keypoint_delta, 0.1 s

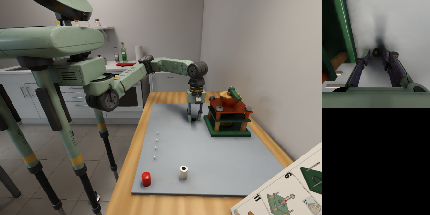R 157 396 662, 0 100 0, -100 0 7, 34. Base. Camera 429, -2 45 89, 100 4 0

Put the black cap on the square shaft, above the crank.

R500500500480500502521500499 B500500500
